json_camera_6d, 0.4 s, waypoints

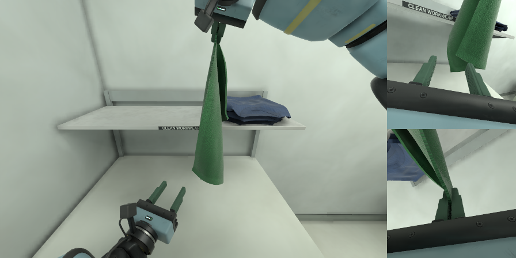R 63 -250 379, 2 6 100, -95 -29 4, 3. L -63 181 421, 38 -44 81, 93 15 -35, 55. Base. Head 0 23. Camera 1447, 0 -92 -39
{"right": {"position": [0.063, -0.250, 0.379], "rotation": [-0.297, 0.953, -0.055, -0.955, -0.295, 0.038], "gripper": 0.003}, "left": {"position": [-0.063, 0.181, 0.421], "rotation": [-0.034, -0.885, -0.465, 0.926, 0.147, -0.348], "gripper": 0.055}, "base": [0.000, 0.000, 0.000], "head": [0.000, 0.399]}

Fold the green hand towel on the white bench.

{"right": {"position": [0.062, -0.250, 0.378], "rotation": [-0.267, 0.961, -0.073, -0.963, -0.269, -0.025], "gripper": 0.000}, "left": {"position": [-0.060, 0.181, 0.421], "rotation": [-0.028, -0.889, -0.457, 0.913, 0.164, -0.373], "gripper": 0.055}, "base": [0.000, 0.000, 0.000], "head": [0.000, 0.400]}
